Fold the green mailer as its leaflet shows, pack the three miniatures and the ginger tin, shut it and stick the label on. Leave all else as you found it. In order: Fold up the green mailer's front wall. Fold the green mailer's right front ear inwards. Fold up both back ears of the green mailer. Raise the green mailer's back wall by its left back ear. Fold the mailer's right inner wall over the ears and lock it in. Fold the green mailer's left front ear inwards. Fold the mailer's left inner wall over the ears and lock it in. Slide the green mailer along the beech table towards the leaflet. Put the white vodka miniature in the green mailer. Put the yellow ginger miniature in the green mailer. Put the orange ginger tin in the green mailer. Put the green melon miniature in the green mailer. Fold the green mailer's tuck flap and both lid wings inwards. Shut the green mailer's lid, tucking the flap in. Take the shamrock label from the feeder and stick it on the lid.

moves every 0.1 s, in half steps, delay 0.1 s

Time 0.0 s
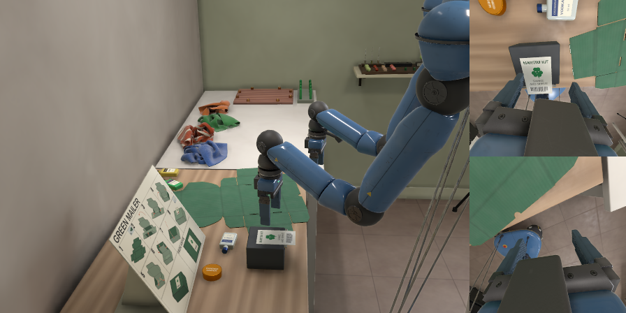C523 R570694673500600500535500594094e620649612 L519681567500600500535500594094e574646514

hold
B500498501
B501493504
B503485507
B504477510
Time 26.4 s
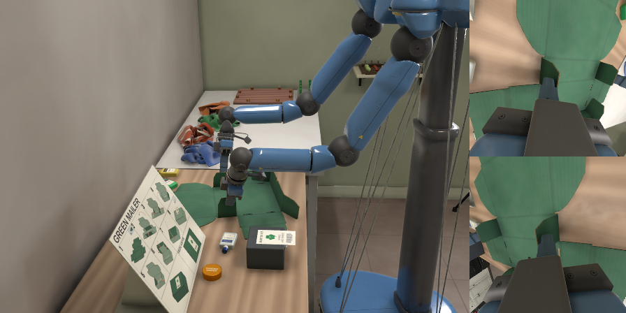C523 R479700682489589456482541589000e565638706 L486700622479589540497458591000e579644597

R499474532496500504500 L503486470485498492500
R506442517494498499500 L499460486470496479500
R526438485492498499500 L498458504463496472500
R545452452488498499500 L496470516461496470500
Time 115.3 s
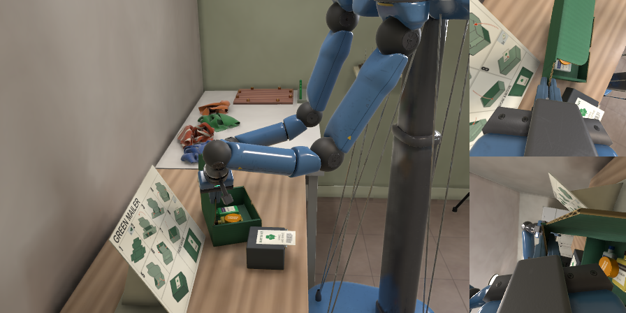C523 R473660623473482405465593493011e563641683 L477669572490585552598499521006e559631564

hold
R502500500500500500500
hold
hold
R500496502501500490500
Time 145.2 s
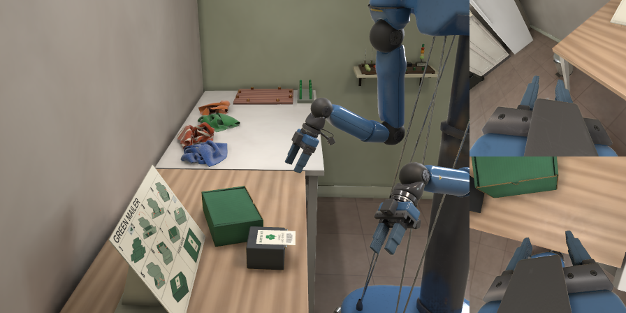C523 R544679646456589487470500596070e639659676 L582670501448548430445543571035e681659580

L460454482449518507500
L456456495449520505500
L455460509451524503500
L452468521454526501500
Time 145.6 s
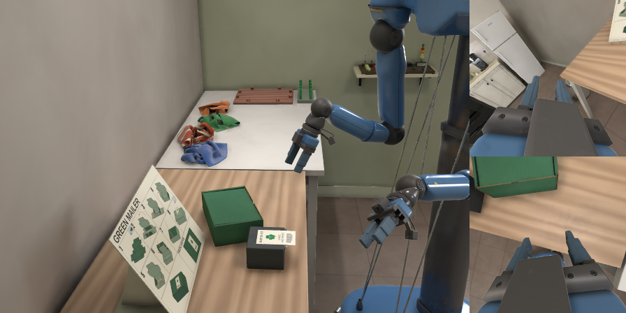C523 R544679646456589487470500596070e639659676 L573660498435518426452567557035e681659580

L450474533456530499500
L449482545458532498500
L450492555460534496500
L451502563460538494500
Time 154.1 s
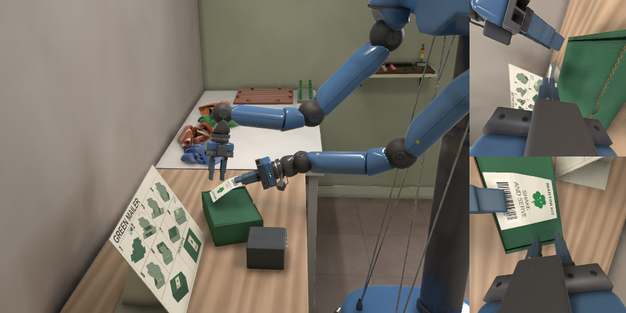C523 R475682634487594469405479478029e562634663 L492677618403524492524597505000e621645593

hold
L500516498
L502530498
L504532498
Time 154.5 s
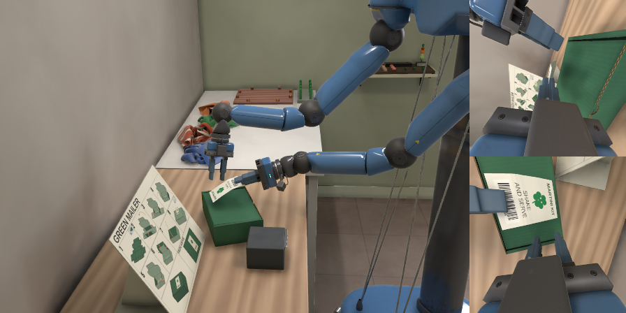C523 R475682634487594469405479478029e562634663 L492679618403524492524597505000e621644593

L504528500
L506522501
R502500496 L508518501
R509506473501506492500 L508520501
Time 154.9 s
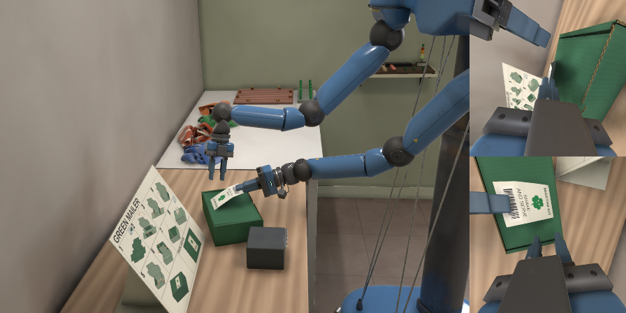C523 R475682633487594469405479478029e562634663 L493684617403524492524597505000e620643593

R516512445502512484500 L508520503
R520516424502516480500 L508518503
R521520414502518478500 L508520501
R519530430504516482500 L506520501
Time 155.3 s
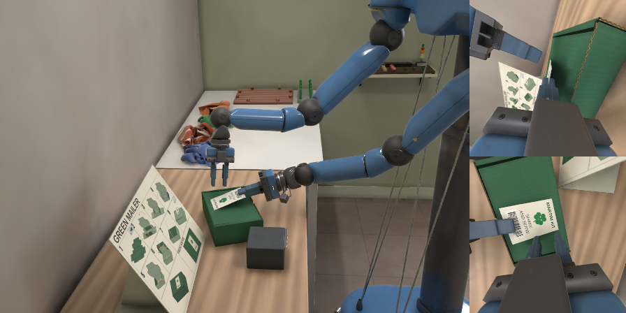C523 R478685623494595471402489486029e560630657 L495689618403524492524597505000e619643594

R513536453503512486500 L504518500
R506536479 L502512500
R501528494
R500524500
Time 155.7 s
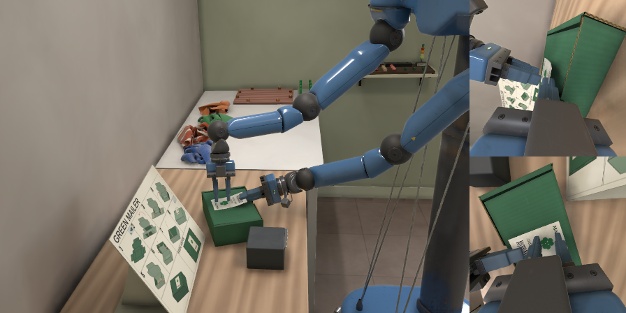C523 R481692612502596473400500495029e556623651 L496693618403524492524597505000e618642595

R500518500
hold
hold
hold
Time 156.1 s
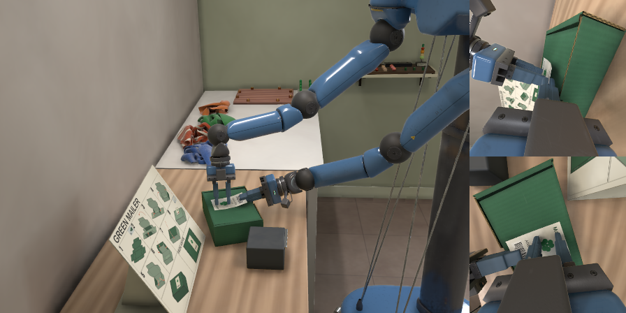C523 R481695612502596473400500495029e555621650 L496694618403525492524597505000e617641595

L500494502498500502513
hold
L500492502
hold
R502514500 L502500502
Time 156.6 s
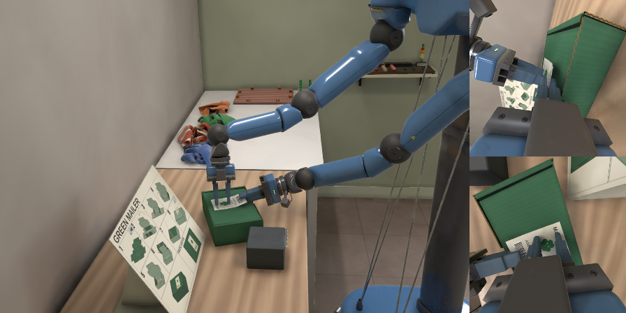C523 R481695612502596473400501494029e555621650 L496692618403524492524597505012e617641595

hold
L500500500
L500498500
L508496501
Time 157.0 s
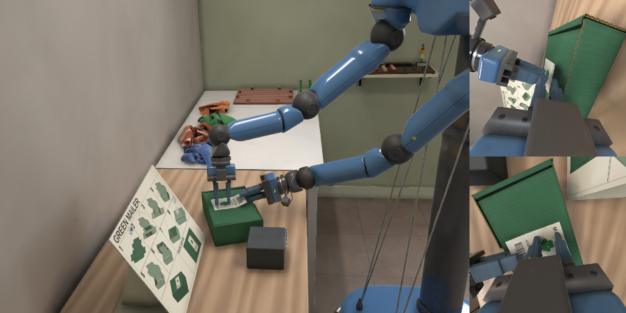C523 R481695612501596473400499495029e555622650 L496692618403524492523597504013e618642595

L518496502
L524494501
L524492499
L523486488
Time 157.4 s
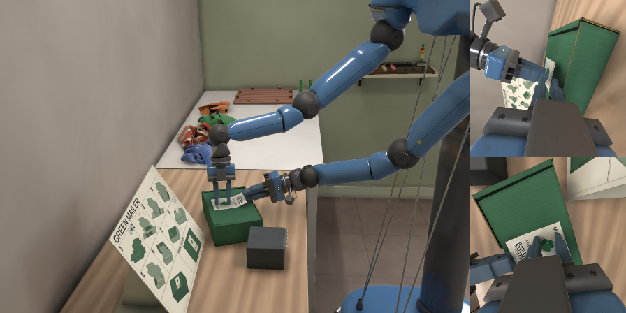C523 R481695612501596473400499495029e555622650 L500691618403524492524597504013e624646593

L523480476
L521476468
L517476468
L508486479
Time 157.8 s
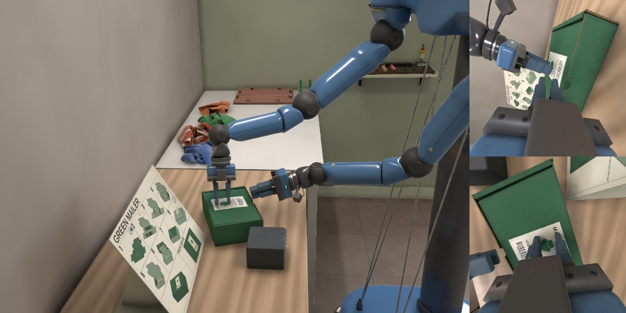C523 R481695612501596473400499495029e555622650 L506686614403524492524597504013e633652588

hold
hold
hold
hold
hold
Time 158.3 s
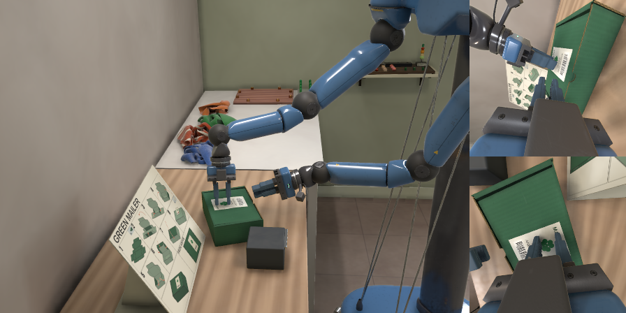C523 R481695612501596473400499495029e555622650 L507684612403524492524597504013e636653586

L496502498
hold
hold
L496502500
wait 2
R502492500
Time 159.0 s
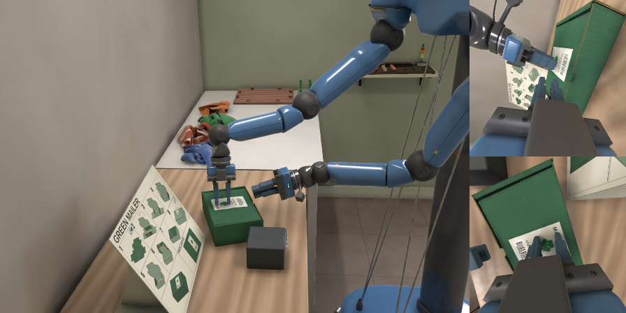C523 R481695612501596473400499495029e555622650 L507684611403524492523597504013e636653587

R506474503
R521466506
R541476510
R547496511
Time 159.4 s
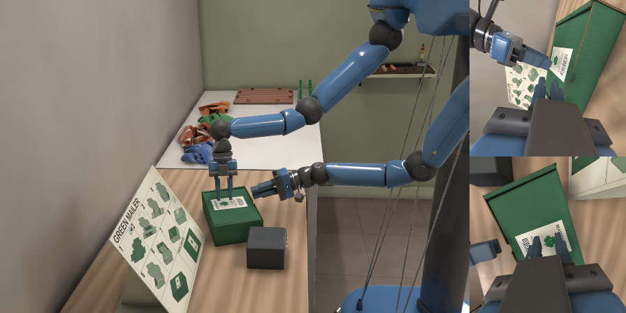C523 R484690612501596473400500495029e559627651 L506685611403524492524597504013e636653586

R537514508
R518526504
R504528500
R500524500
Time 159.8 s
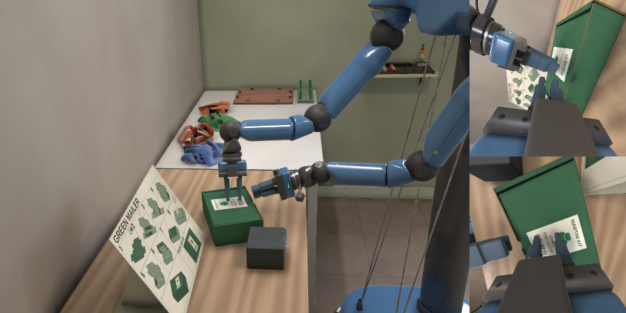C523 R491692614501596473400500495029e566635653 L507684611403524492524597504013e636653586

R500518500
hold
hold
hold
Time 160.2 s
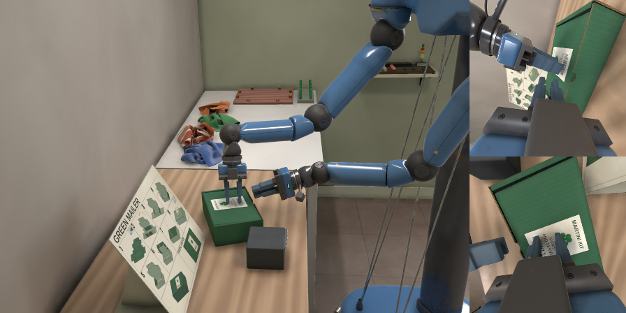C523 R490695614501596473400499495029e566635653 L507684611403524492523597504013e636653587

hold
hold
hold
R502484500500500498540 L502486482500500500540
R501456506500500500540 L506470464500500500540
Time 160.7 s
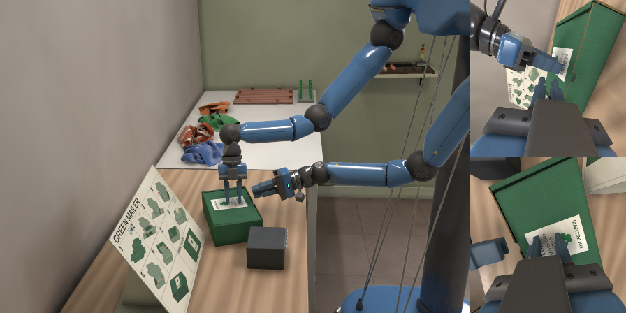C523 R490695614501596473400499495029e566635653 L507685611403524492524597504013e636653587

R495438528497500506540 L511460455500500500540
R492436555497500514540 L515454451500500500540
R487444583494500521540 L515454451500500500540
R485458601493500525540 L513454453500500500540
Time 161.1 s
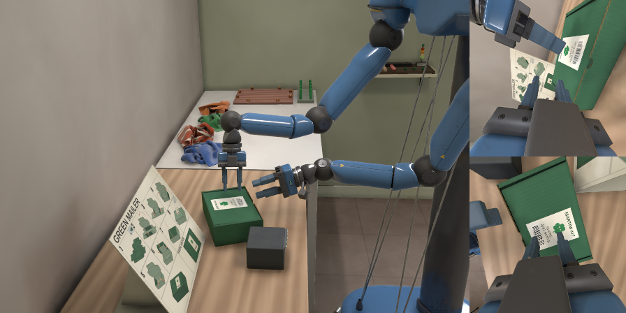C523 R489684620496596472400494495044e569638657 L509677602403524492524597505041e641656582

R483464609493500527535 L509460457500500500538
R481466603493500527500 L508470465
R485472583496500522500 L504482480
R492478561496500516500
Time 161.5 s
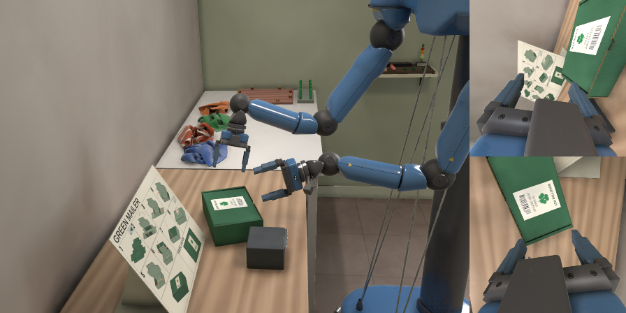C523 R486675643476591466404474496094e576645668 L511668593403524492524597505094e645657579

R495488532 L500498498
R499496510500500502500
hold
hold
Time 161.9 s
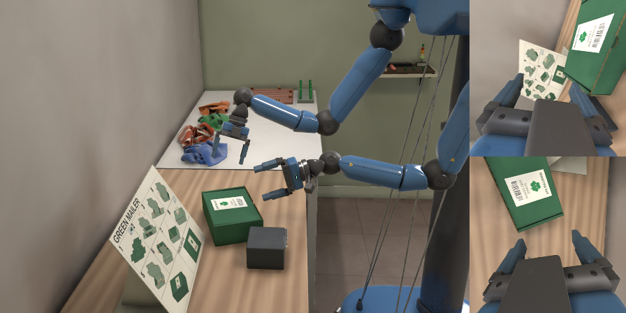C523 R485672651470589465406467496094e578646672 L511667592403524492524597505094e646657578

hold
hold
R500498498 L502500500
R502498498 L504498500
hold
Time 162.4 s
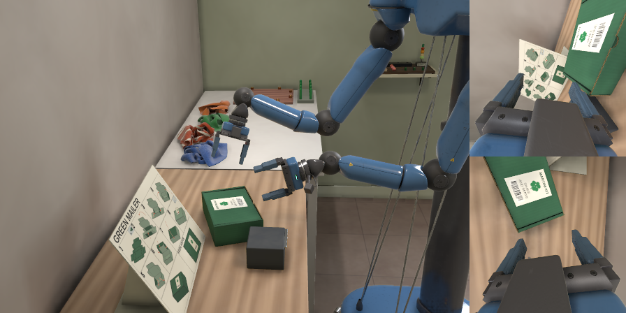C523 R485672651470589465406467496094e578646672 L511667592403524492524597505094e646657578

hold
hold
hold
hold
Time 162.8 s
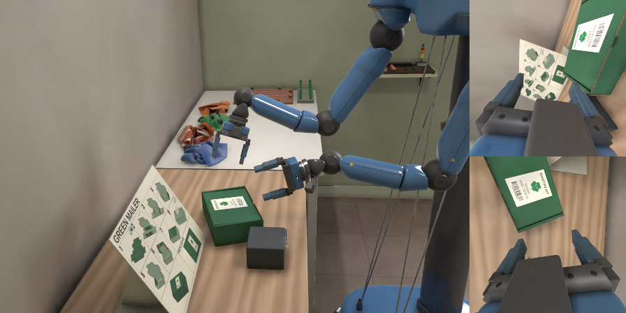C523 R485672651470589465406467496094e578647672 L512667592403524492524597505094e646657578

hold
hold
hold
hold
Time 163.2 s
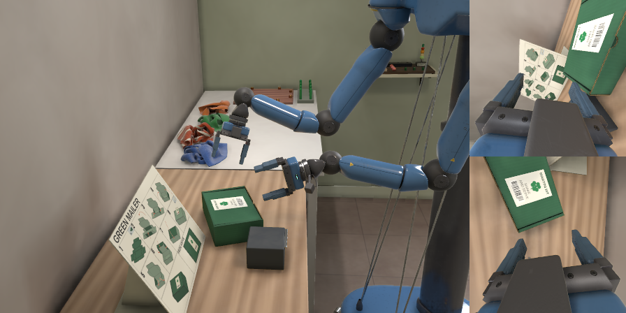C523 R485672651470589465406467496094e578647672 L511667592403524492524597505094e646657578

done
